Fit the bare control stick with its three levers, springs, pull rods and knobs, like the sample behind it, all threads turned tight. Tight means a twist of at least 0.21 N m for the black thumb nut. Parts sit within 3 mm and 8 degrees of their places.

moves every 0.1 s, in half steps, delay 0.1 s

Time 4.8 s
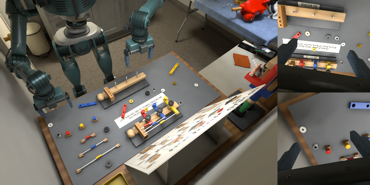C554 R415685359499600500588501547110e365657407 L509653409499600500588501548110e531606481

hold
B500501500
B499505501
B497510503
B495516505
B494521506
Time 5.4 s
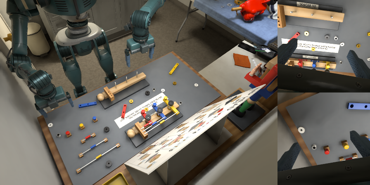C554 R417685360500600500588500547110e367657408 L511653410499600500587500549110e532606482

B492525507
B491528508
B491531509
B490534510
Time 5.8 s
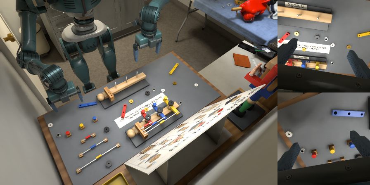C554 R426685367499600500587500549110e376657415 L519653418499600500586501550110e540606493

B489536511
B489537511
B489537511
B488537511
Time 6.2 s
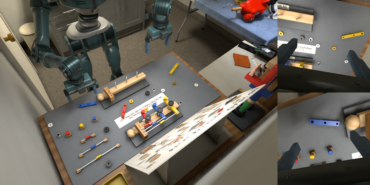C554 R443685380499600500585501552110e390657425 L534653435499600500585501553110e552606508

B489536510
B490535510
B490532509
B491529509
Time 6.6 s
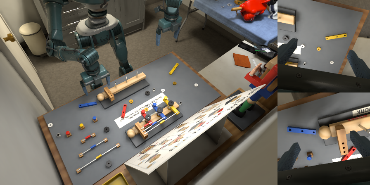C554 R457685392499600500584501554110e404657436 L546653449499600500583501555110e563606524

B492526507
B494522506
B495517505
B497512504
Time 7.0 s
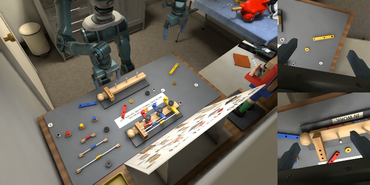C554 R469685403499600500583501556110e414657445 L557653462499600500582501558110e571606536

B498507502
hold
hold
hold
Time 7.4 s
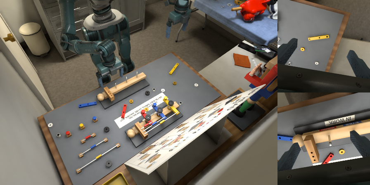C554 R473685406499600500582501557110e417657448 L560653466499600500581501558110e573606540

hold
hold
hold
R502498501
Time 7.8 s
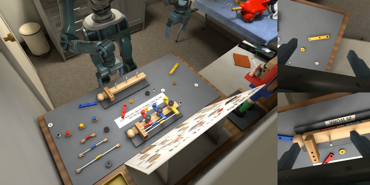C554 R473685405499600500582501557110e417657447 L560653465499600500581501558110e573606539

R510490501499496498500
R523478501497492497500e505484489
R535466502495486494500e506474481
R543454504493482494500e509464478
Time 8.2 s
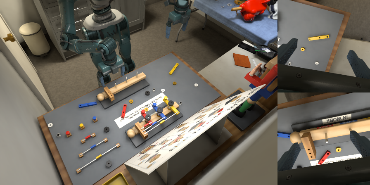C554 R475683406501600499580500559110e418656446 L560653465499600500581501558110e573606540

R552444509492478491500e512458474
R556436515492474491500e512448472
R556430521492472493500e513440470
R555426525492470493500e512428468
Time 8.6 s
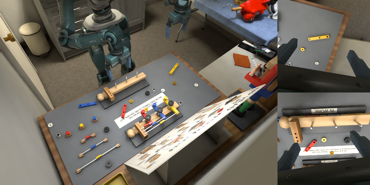C554 R487669408507600494568500573110e420647441 L560653465499600500581501558110e573606540

R550428529493470496500e507424471
R540428535492470498500e506416473
R530432538494472500500e501412477
R518440537497474503500e495408482
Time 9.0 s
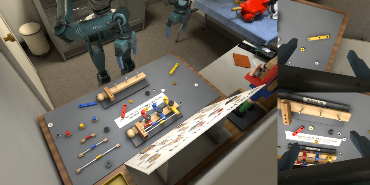C554 R497654415511599489550503586110e422630435 L560653465499600500581501558110e573606539

R508446536498478506500e491406487
R497450532500482506500
R488454528502488509500e488406498
R480460523503492509500e480394502
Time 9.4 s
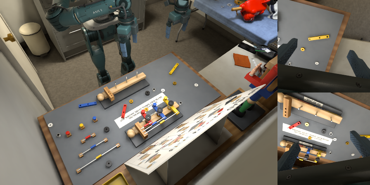C554 R498644421509599489538506592110e422613432 L560653466499600500581501558110e573606539

R472462517504498507500e472404508
R468468516507500506500e476422512
R466470511507504506500e477430514
R466474509507506506500e476438516
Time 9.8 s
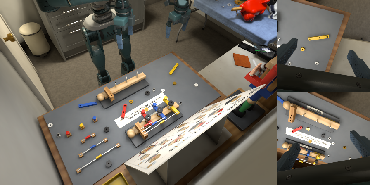C554 R493636425504600493534506594110e417592433 L560653466499600500581501558110e573606540

R469476507507508504500e476444518
R473478507508508502500e478454516
R477482506506508502500e481466513
R482486503504506501500e484474512
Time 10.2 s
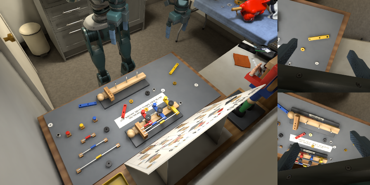C554 R485630427500600498540502592110e411580437 L560653466499600500581501558110e573606540

R487490500502504501500e489482509
R494494500502502501500e494490505
R498498501
hold
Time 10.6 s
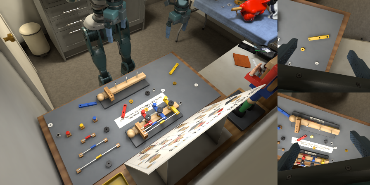C554 R483628428500600500542500591110e409576439 L560653465499600500581501558110e573606540

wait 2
B503499500
B511496500
B524493500
B536489500
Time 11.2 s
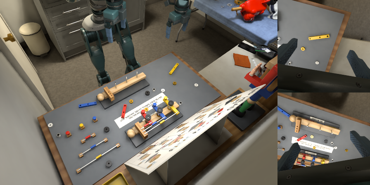C554 R483628427500600500542500591110e409576437 L561653464499600500581501558110e574606538

B547486500
B554483500
B559481500
B561481500
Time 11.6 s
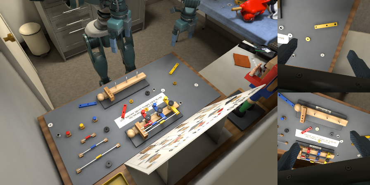C554 R490628408500600500542500591110e415576418 L567653445499600500581501558110e580606519

B561482500
B558483500
B552484500
B544486500
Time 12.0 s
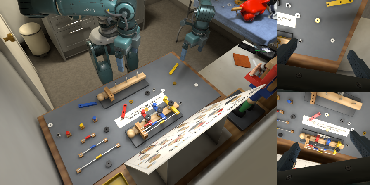C554 R498628381500600500542500591110e424576393 L575653419499600500581501558110e588606493

B534489500
B522493500
B509497500
hold
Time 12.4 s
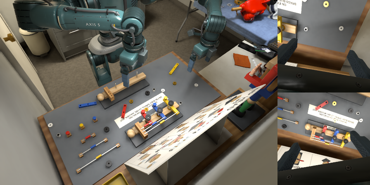C554 R503629366500600500542500591110e429576377 L580653404499600500581500558110e593606478

hold
hold
hold
hold
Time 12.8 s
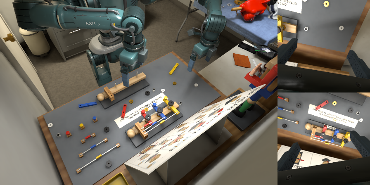C554 R503628366500600500542500591110e429576377 L580653404499600500581501558110e593606478

hold
hold
hold
hold
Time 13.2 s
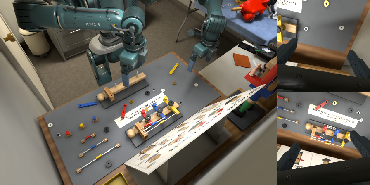C554 R503628366500600500542500591110e429576377 L580653404499600500581501558110e593606478

R500498500e501506502 L500498500e500506500
Re501512504 Le498510499
Re503516505 Le499514498
Re503518505 Le499514498
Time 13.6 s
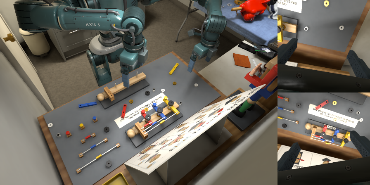C554 R503628366500600500542500591110e429577377 L580653404499600500581501558110e593607478

Re502520507 Le497516497
Re504524507 Le497520497
Re506526508 Le495522496
Re506526508 Le495522496
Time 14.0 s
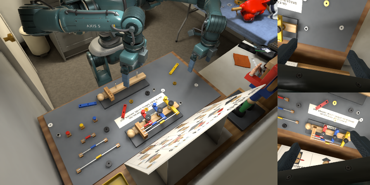C554 R503628366500600500542500591110e429582379 L580653404499600500581501558110e592611477

Re506526508 Le495520496
Re506526508 Le495520496
Re508526509 Le493522496
Re507526511 L502500501e493522494
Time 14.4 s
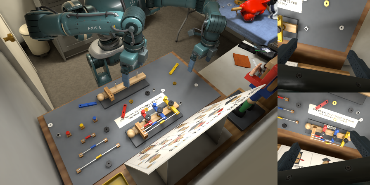C554 R503628366500600500542500591110e431587380 L580653404499600500581501558110e591615476

Re509526511 Le493522494
Re510526509 L500500500e492520493
R500500500e508522509 Le493516494
Re507518506 Le493514496
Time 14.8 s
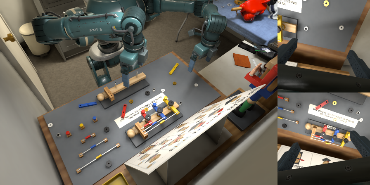C554 R503628366500600500542500591110e433593382 L580653404499600500581501558110e590620475

R500502500e505514506 L500502500e495512496
Re503510503 Le494508498
hold
hold
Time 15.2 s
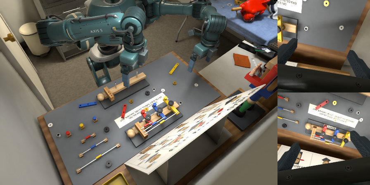C554 R503628366500600500542500591110e434596384 L580653404499600500581501558110e589623475

hold
hold
R475520493500502500460 L476514489501474498460e490486491
R450540485500506500460 L449526476501444498460e480470484
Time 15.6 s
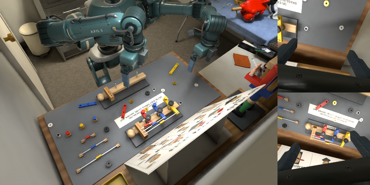C554 R503628366500600500542500591110e434596384 L580653404499600500581501558110e589622475

R428554476500510500460 L426534467501420498460e475476474
R420560474500512500460 L421536464499404498460
R416564473500514500460 L425538465498396499460
R414566472500514500460 L425536465498392501460
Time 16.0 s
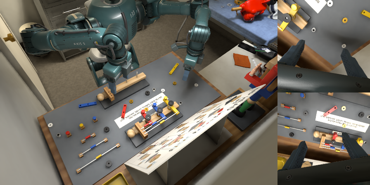C554 R487640361500600500549500587072e420602381 L565660396501600500531499595076e584618469

R412566472500514500468e418544503 L426534467494390500464
R414566472500514500500e424542509 L428532468488392498500
R416564475500516500500 L430532469484392499500
R416564473500516500500 L430532469480392502500
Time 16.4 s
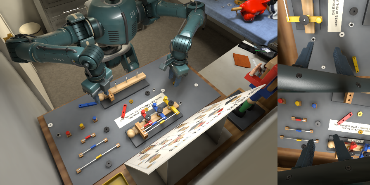C554 R471653356500600500557500582041e402612381 L551667390502600497463503593045e577619462

R414566472500516500500 L428532468480392504500
R412566472502516501500 L427534466479392508500
R412566472499516502500 L421536464478392512500
R416564473499516502500 L423542464479396515500
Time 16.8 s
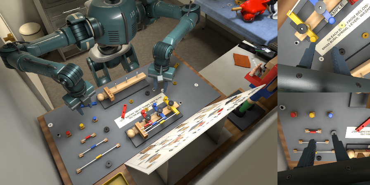C554 R450668349500600500568500574036e387624385 L534674382506599485405510528036e571619456

R416564475500516500500 L432558469481408513500
R414564472500516500500 L447574476484426512500
R414566472500514500500 L469586486489458507500
R414566472500514500500 L489588497494484505500
